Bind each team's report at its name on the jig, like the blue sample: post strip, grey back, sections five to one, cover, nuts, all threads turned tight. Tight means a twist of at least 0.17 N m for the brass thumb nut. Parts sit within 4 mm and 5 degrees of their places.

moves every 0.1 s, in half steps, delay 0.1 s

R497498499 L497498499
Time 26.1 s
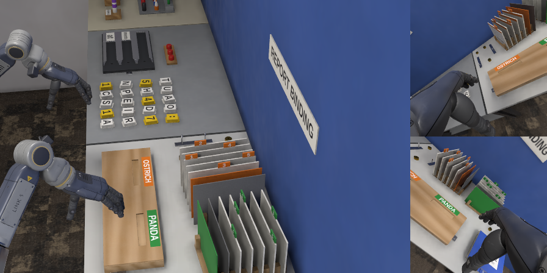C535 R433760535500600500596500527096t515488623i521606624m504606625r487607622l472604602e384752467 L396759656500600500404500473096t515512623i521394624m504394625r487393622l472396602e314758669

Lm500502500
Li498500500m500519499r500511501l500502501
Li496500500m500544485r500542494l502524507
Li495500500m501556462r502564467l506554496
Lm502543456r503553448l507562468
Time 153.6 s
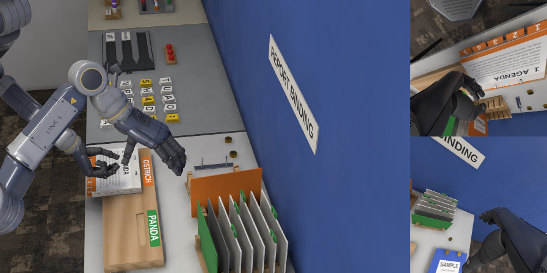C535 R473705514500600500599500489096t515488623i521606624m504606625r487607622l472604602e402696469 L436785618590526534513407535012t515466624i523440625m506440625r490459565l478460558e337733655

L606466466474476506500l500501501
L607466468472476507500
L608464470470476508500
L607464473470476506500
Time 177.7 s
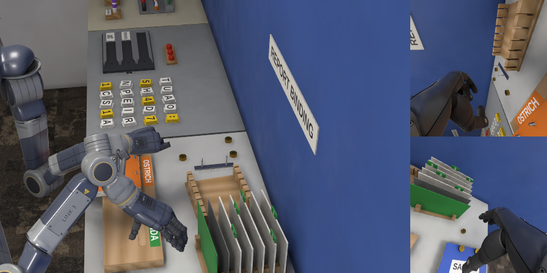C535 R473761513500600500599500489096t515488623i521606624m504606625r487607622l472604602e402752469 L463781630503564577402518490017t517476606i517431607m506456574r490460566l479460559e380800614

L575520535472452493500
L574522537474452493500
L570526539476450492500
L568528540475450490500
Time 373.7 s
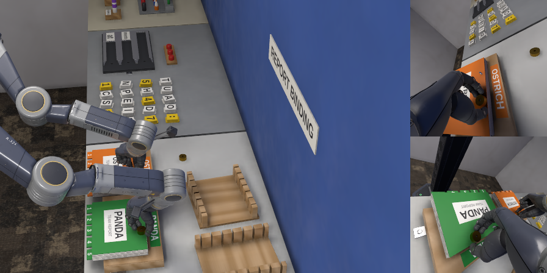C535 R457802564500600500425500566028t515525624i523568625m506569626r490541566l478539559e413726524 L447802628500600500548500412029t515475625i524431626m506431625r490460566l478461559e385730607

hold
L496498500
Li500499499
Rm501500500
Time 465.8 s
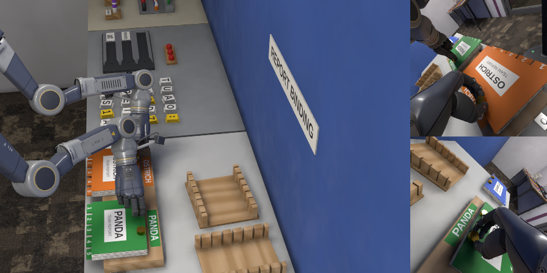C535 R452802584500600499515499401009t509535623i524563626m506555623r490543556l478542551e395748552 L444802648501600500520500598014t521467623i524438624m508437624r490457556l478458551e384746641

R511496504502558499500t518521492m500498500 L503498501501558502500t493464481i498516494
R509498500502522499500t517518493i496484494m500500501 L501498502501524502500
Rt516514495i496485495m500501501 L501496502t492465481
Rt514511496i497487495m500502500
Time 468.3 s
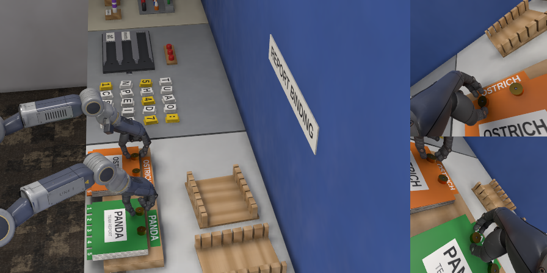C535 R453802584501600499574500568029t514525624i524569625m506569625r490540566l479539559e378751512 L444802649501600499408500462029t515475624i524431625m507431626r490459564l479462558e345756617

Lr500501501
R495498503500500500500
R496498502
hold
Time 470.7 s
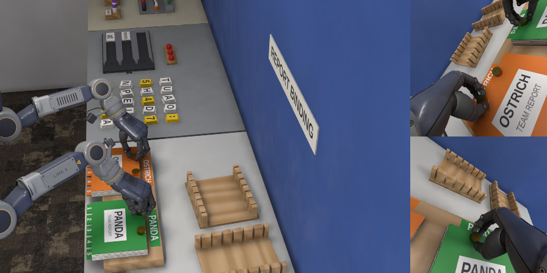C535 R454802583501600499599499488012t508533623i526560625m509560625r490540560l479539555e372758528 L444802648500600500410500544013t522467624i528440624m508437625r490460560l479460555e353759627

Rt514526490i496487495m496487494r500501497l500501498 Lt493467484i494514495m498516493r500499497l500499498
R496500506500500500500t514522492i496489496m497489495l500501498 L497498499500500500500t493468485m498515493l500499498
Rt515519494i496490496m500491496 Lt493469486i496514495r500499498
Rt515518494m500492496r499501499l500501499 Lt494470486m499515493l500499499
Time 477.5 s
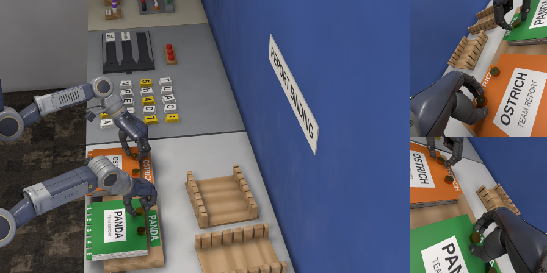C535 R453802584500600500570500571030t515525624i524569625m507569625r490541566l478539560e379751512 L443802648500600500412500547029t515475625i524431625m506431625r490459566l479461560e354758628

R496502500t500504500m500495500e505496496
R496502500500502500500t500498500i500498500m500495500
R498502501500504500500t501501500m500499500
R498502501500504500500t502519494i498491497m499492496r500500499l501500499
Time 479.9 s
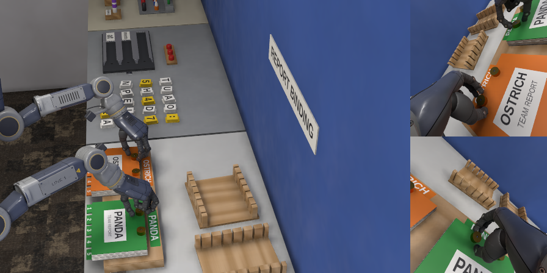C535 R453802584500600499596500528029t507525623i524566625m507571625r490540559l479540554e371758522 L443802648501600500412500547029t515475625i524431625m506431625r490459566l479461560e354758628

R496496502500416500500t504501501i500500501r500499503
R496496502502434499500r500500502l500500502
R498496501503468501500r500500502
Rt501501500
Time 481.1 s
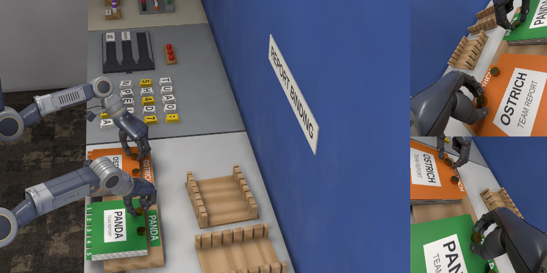C535 R453802584500600500564500577021t515528624i524563626m506565626r490540566l479539559e380750511 L443802648500600500412500547029t515475625i524431625m506431625r490459566l479461560e354758628

R497500499500510500500t501505500
R499502498500542500500t501509498i499494498m500494498
R501502497500578500500t503524491i498487495m499485495r500500498l500501498
R501502497500594500500t506538482i496480491m499478491r500500497l501500497
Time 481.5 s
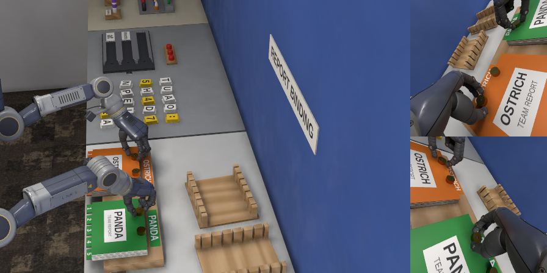C535 R453802584500600500574500567018t513530625i524561626m506566625r490540566l479539559e377752513 L443802648500600500412500547029t515475625i524431625m506431625r490459566l479461560e354758628

R500500496499598498500t508537481i496480491m499479490
R501500493499598498500t511536483i496482492m498478490r500500497l501501497e507512552
R500500491499590498500t514530487i496486494m497479491r500500497l501500498
R499500489499558498500t518527489i496489496m497481492l500500498
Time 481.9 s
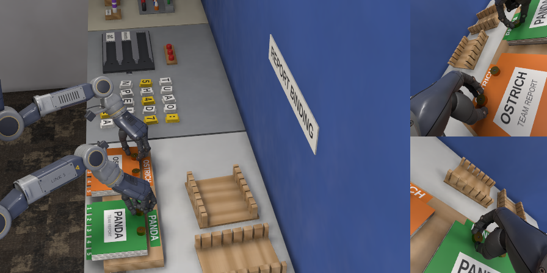C535 R453802585500600501600500503012t505534623i525556624m508566626r491540563l479539556e371759527 L443802649501600500412501547029t515475625i524431625m506431625r490459566l479461560e354758628

R498500487498524501500t517523492i497493498m500482493r500500497l500500498
R497500486t517515495i498496499m499485494l500500498
Rt515514496i498496499r500500497l500501498
Rt506509497i499498499m499490496 L498498496t500501500i500499500m500499500
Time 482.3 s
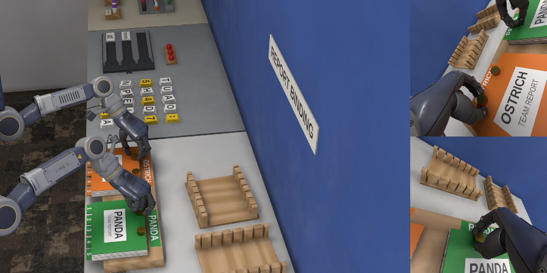C535 R453802585501600501598499478013t513534624i524556625m507567627r491540559l479540553e374758530 L443802649500600500412500547029t515475625i524431625m506431625r490459566l479461560e354758628

R498500487t492499500i500500499m500497499r500500501l500500501
R497500490t488494501i501502500m500502500
Rt490493501i500504500m501503500
R499498489t490494500i500505501m500504500 L497496495
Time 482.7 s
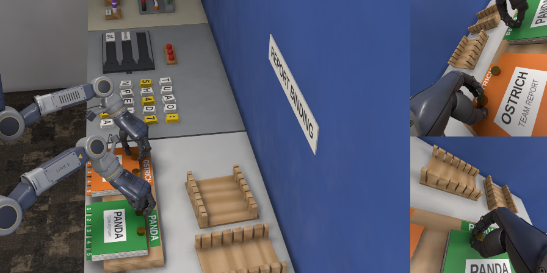C535 R453802585501600500597499477011t519535623i524555624m506567627r491540559l479540553e375758530 L444802649500600500412500547031t515476625i524430625m506430625r490459566l479461560e354758628

R499492489t494495500i500505501m500505500 L498490496
R502486490t499492500i501512500m500506499r500500502l500500502 L499484498
R500480496t503494501i500512500m500501499l500499503 L499480498
R498478496500494500500t504496501i498510500m500498499 L498478496500496500500e508494489
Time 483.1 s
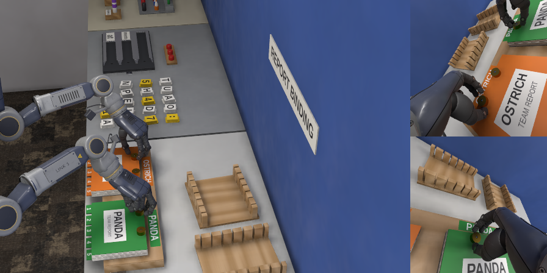C535 R453801584501600500597499477026t510528624i525564625m507573627r491540560l479540554e375758530 L443800648501600500412500547031t515476625i524430625m506430625r490459566l479461560e355758628

R498484483500462500500i498503500m500496499r500500502l501499503 L500484482500476500500
R501492466500428500500t502500500i499498500l500500502e453506458 L503492465500454500500
R505494455500412500500r499500502 L503498456500442500500
R506496453500410500500r499500502l500500501 L504498454500440500500
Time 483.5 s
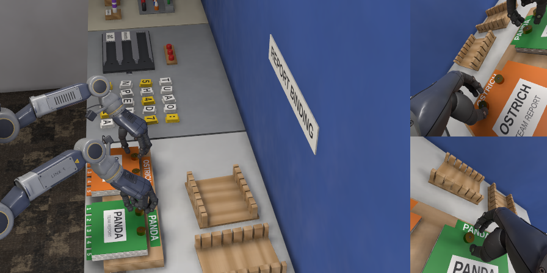C535 R454798580500600500600500504033t514524624i524572625m507571625r491540563l479538558e370759525 L444797645500600500405500531031t515476625i524430625m506430625r490459566l479461560e350759626

R507498454500408500500l500500501 L505500455500440500500
R508502456500408500500r500500502 L506500457500440500500e487486455
R506502457500410500500 L506502457500442500500e497476439
R505500455500410500500 L505502455500442500500
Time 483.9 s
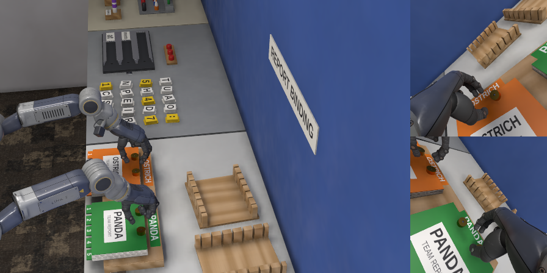C535 R455798570500600499575501566031t514524624i524570625m507570625r490540565l478539559e372753510 L445797635500600500401500486031t515476625i524430625m506430625r490459566l479461560e344758620

R504502467502432499500 L502504468500456500500
R503508488502470499500 L499512489500480500500
R497514504500492500500 L497516504
R496512506 L496516506
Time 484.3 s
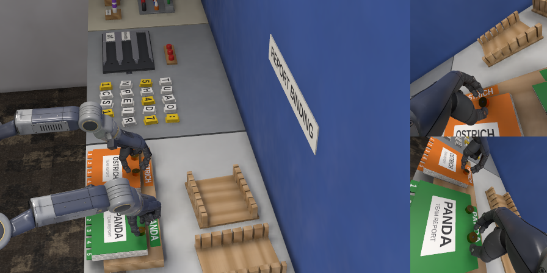C535 R456799563501600500537500593031t514524624i524570625m507570625r490540566l478539559e381744503 L447799627500600500410500457031t515476625i524430625m506430625r490459566l479461560e344754611

R497510504 L495510504
R498506501 L496506502
R497504499 L497504499
hold
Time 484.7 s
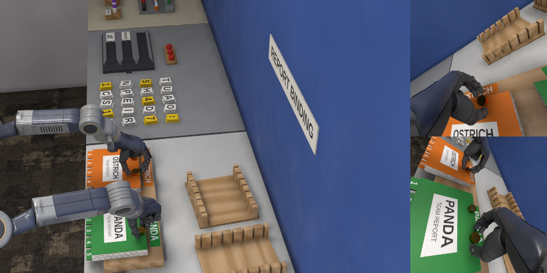C535 R456802564501600500536500593031t514524624i524570625m507570625r490540566l478539559e381745504 L446801628500600500410500457031t515476625i524430625m506430625r490459566l479461560e344754611

hold
hold
hold
hold
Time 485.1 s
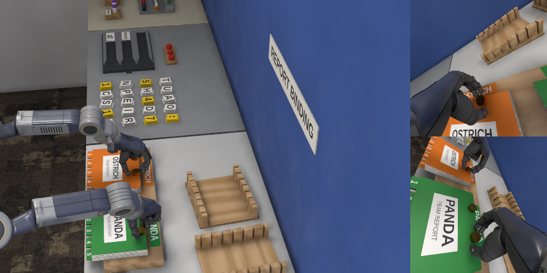C535 R456802563501600500536500593031t514524624i524570625m507570625r490540566l478539559e381745504 L446802628500600500410500457031t515476625i524430625m506430625r490459566l479461560e344754612

R496496502 L499498503
hold
L496498502
L496498502
hold
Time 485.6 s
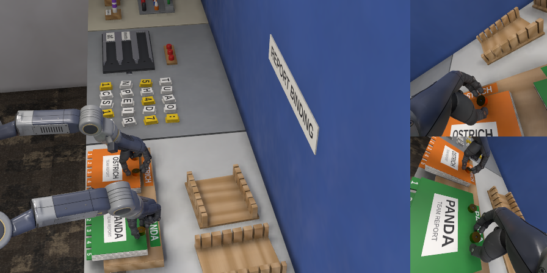C535 R456802563501600500536500593031t514524624i524570625m507570625r490540566l478539559e381745504 L446802628500600500410500457031t515476625i524430625m506430625r490459566l479461560e344754612

Lt500498500m500501500
Rt501509500i500491500m500491500 L498500501t500494500i500509500m500510500
R499498503501502502500t501505500i500498500m500498500r500501500 L498504501i500511500m500511500
R499498503501504502500t502519495i499491498m499491497r500501498l501501499 L498504501t500495500i500507500m500506500
Rt500499500i500495500m500495500r500501500l501500501 L498502501499502498500t500499500i499501500
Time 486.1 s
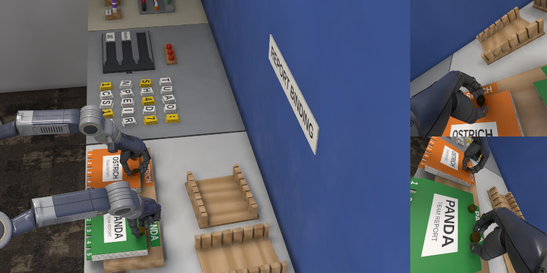C535 R456802564500600500537500593021t515529624i524565625m507565625r490540566l478539559e381745504 L446802628500600500410500457020t515472625i524436625m506437626r490459566l479461560e344754612

R496498502500502500500i500497500m500496500r500500501 Lt502481494i498507497m499509496r500500499l500500499
R496498502500504500500t501510497i499495499m500496499r500500501l500500501 L496500500500504500500t504465485i497516494m499517492r500500497l501500497
R498500501498528501500t503530488i498489495m499490494r500500497l500500498 L496500500500516500500t506456477i497522491m499522488
R498498501498562501500t506543477i497482492m499483491r500500497 L498500501500534500500t503465484i497518493m499517491r500500497
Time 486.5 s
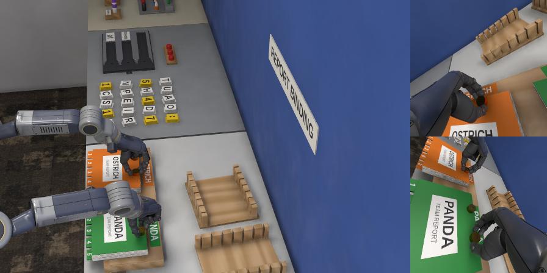C535 R456802564500600501539500592019t515529624i524563625m506563625r490540566l479539560e380745504 L446802628500600500409500459017t516470624i524438625m506438625r490459565l479461559e344755612

R498496501499584498500t507541478r500500497l501500497 L496500502500546500500t502469486i497515494m500516492r500500497l501500498
R499496503499590498500t510540479i496481492m499480490r500500497l501501497 L498498505500548500500t503466484i495515494m503517491l500500498
R499496503499592498500m499479490 L500498504500548500500t501465482i496519492m503519490r500500497l500500498
R500496500499592498500t514539479r500500497l500500498 L501498502499548498500t499464482i496521491r500500497l500500498
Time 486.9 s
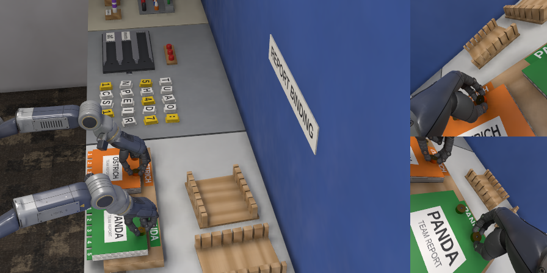C535 R456802564499600500582500558014t509534622i525562624m506564624r490540562l479539556e368754510 L446802628500600500401500488014t519467624i525438625m503440625r490460561l479461556e343758620

R500496500500592500500t516539479i497481492r500500497l500500498e484524563 L499498498499548498500t497468485i496521492m500515493l500499498e516502514
R498496501498592501500t519539479l500500498 L497498490498550501500t494468485i494521492m496514493r500499497l500499498
R497498499498592501500t521539479m497478489r500501497l500501498 L497498490498550501500t492469486i494519493m497512494l500499498
R497500499500592500500 L496498493497550499500t492472488m499510495
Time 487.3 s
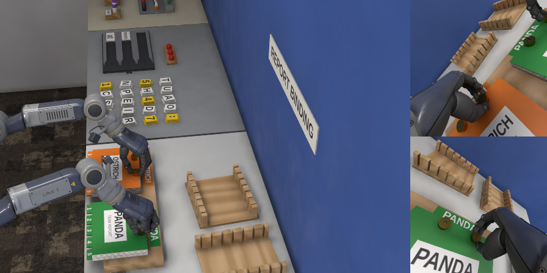C535 R456802564499600500600501493012t504535622i525560624m508564625r490540559l479540554e363760524 L447802629500600500403500523014t522468624i525436626m506442625r491460558l479460553e346759624

R495506503500568500500t513531483i497487494m496482491l500501498 L497498495499536498500t491473489m501509495r499499499l500499499
R495506504498532501500t512528486i496489496m495484493r499501499 L496498493500518500500
Rt513525489i497491497m496486494l500501499 Lt489473488r499499499l500499499
R494506501t514522490i498493497m498488494r500501499l500501499 Lt488473488m500508495r500499499
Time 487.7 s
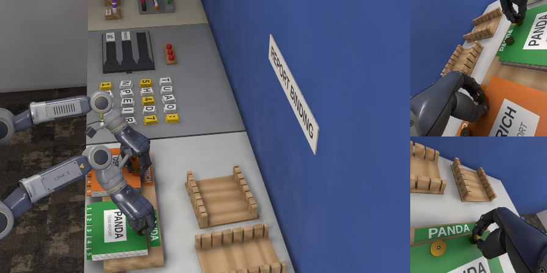C535 R457801564501600500585499448004t504540620i524556622m507562624r490541557l478541552e371759528 L447802629501600500411501546014t522468624i522434626m505443624r490458557l478459551e350759625

Rt514520493i498494498m499489495r500501499 Lt491474489m500508496
Rt513516495i498496499m499491496r500501500l500500501 Lt494487496i500510497m500504498
R494508501499496503500t512502500i500503501m500498499r500500503l500500503 L495498494499500503500t501500500i501500500m501500500r500501501l500500501
R494508501499490503500t509489503i500510502m500505501r500498508l500499505e500498491 L495498494499492503500t500502500i500498500m500498500
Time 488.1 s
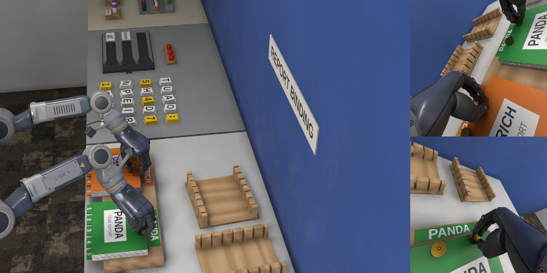C535 R457801564501600500585499448004t503540621i523557623m506562624r490542556l478542551e372759528 L447802629501600500411501546015t522468624i523434626m505442625r490458556l478458551e350759625

R494508501500482504500t509485503i501512502m500507501r500498506l501498504 L496500495498484501500t500503500i500497500m500498500
R496506500502462504500t510483504i500513503m500508502r500499503l500499503 L497498495498470501500t500504500i499496500m500497500
R495506504502436504500t512482504i500506501m500504501r500500502 L498496496498452501500t498505500i500496500m500492500r500501502l501501502e476500487
R493506504499422503500t511482504i500501500r500500502l500500502 L497496499500442500500t496504500i501499499m501491499r500502503l500501503
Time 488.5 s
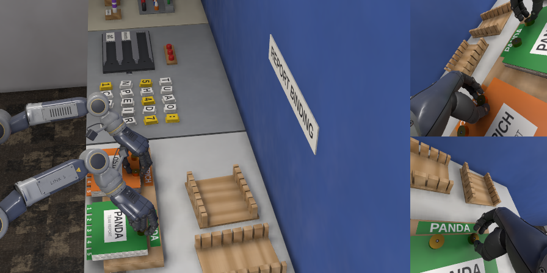C535 R457800563500600500594500467023t511532622i524569626m506569626r490541563l478540556e369759526 L447802628501600500405501530023t522472624i522430626m505438625r490459557l478458552e348759625

R497500499499418498500t506492501e472500474 L497496499500438500500t494503500i501501499r500501506l501502505
R497496499502416499500t498502500r500500502 L496494502500438500500m501498500r500500504
R498496496500416500500t496505499l501500501 L497492504500438500500t497500501r500500503l500500503
R499500498500418500500t496505499 L497496504500438500500r500500502l500500502
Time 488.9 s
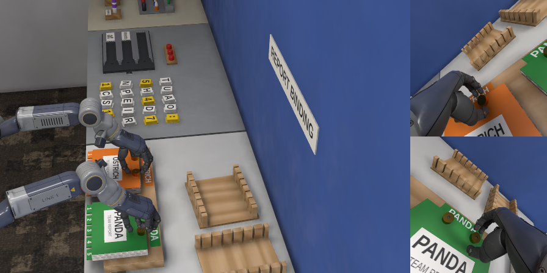C535 R456801564500600500596500528034t518521625i524569625m506569626r490540565l478540558e362759520 L446801629501600500401501484030t517475624i523430625m506430625r490460562l479460557e343758620

R498506501500418500500 L496504500501440502500t499500500i500501500r500500502
R498506501500438500500l500499501e547460446 L497506499500456500500r500500502l501501502e512476456
R498500501 L498502501500480500500r500500502
R496498502501494502500 Lt499500500
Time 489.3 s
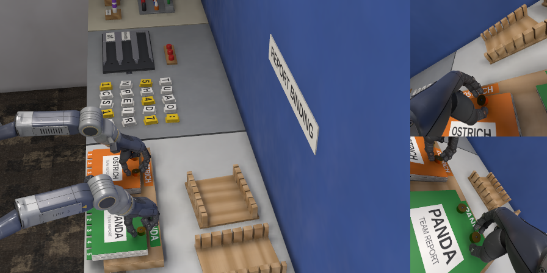C535 R456802563500600499571500571030t515524624i524569625m506569626r490540566l479539559e371751507 L446802628501600499414500449029t516475624i523431625m506431625r490460565l479461559e344754610

hold
hold
Rt500499500m500498499
R497502499t500508500i500491500m500494499 L498502501t500491500i500508500m500509500
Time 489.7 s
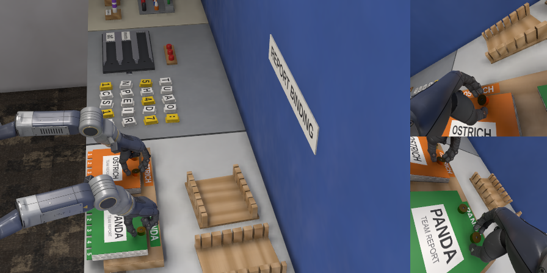C535 R456802564500600500570500571030t515524624i524569625m506569626r490540566l478539559e372751506 L446802629500600500414500449029t515475624i523431625m506431625r490460566l479461559e344753610

R497504499t500510500i500490500 L498504501500502500500t500495499i500502500m500502500
R498502501501502497500i500495500 Lt502481495i499509498m499508497r500499498l500500498
Rt500499500m500501500 L496500502500502500500t500501500i500499500m500505500r500500501l500500501
R496500502500504500500t501515495i498491497m500493497r500500499l501500499 L496500502500504500500m500503501r500500501
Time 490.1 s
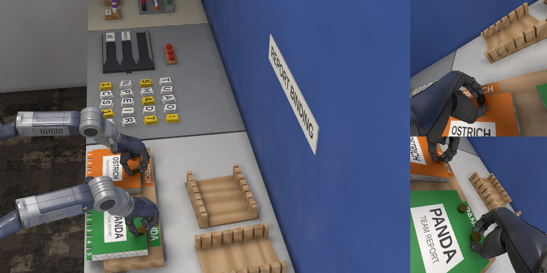C535 R456802564501600500571499571020t515530625i524564626m506565625r490540566l478539559e371751507 L446802628500600500414500450018t515469624i523435625m506437624r490460565l479461559e344753610

R498500501498510501500t503530487i497482493m499485493r500500497l501500497 L499498503500512500500t501493498i500505499m500501500r500500501l500500501
R498500501500536500500t506541478i496476490m499479490 L500500500500542500500t503474490i498514495m499508495r500500498l500500498
R498498501500564500500r500500497 L499498498500576500500t504463483i498519493m499514492r500500497l501500497
R498498501500578500500t506540479m499480491r500500497l501501498 L499498498500594500500t503469486i498516494m500511494r500500497
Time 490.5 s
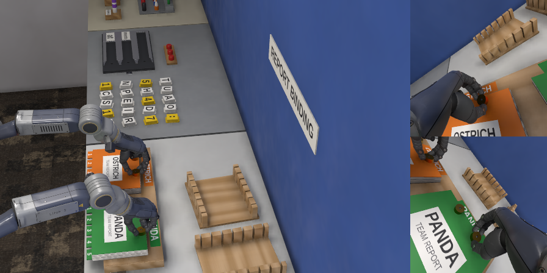C535 R456802564500600501583500556015t514532623i525562625m507563624r490540563l479539557e368753509 L446802629499600500405500470016t517468623i523435625m505439624r490460565l479461559e343755613

R498498501500580500500t509540479m497479490l501501498 L503496496499596498500t501469486i498518494m500512494r500500497l501499497
R500500500500580500500m496478489r500500497l500501498 L501498493497596499500t498466483i497521492m500512494r500500497
R499500498498576501500t516536481i495484493m497478489r500500497l500500498e513506531 L497498488497592499500t500463480i497525490m500512493r500500497l500500498e554492507
R500498496499548498500t520534484i496487495m502480491l500500498 L496498487499560498500m500510495r500500497l500500498
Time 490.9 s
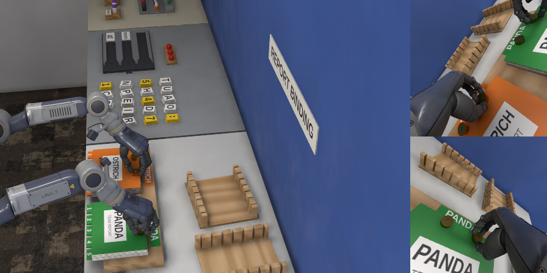C535 R456802565500600501600500500010t504535622i525557624m501562624r490540560l479540554e361760524 L446802630500600500408500539013t519466623i524433625m505444622r490460561l479460556e347759625

R499498494499518498500t520531485m504484492r500501497l500501498 Lt499463480i496531488m500508497l500500498
Rt519531486m498485493 L493498481498508501500t497464481i496530489m500504499r500499497l500499498
Rt518524491i496486495m499489495r500501498l500501498 L493498481i497528490l500499498
Rt518520493i497488495m499491496r499501498 Lt503470485i497526490m500501499l500499498
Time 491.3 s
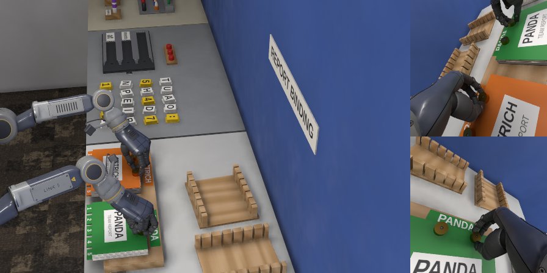C535 R456802564501600500599499485013t507534623i525561625m506562624r490541557l479541552e362760526 L447802630502600501415501553004t513462622i521433626m505454618r491460558l479460553e352758625

Rt519520493i497487495l500501499 Lt504474488i499523492m500499500r499499499
Rt514516495i498490496m500493497 Lt503482493i499517495m500499501
R496498502502498499500t503506498i499496499m500498499r500500501 L495498485499502503500t501493498i500506499m500500501r500499500
R497500504503494501500t497500499i499500500m500502500l500499501 L496500487497498504500t500501500i501499500m500499500r501501501l500500501
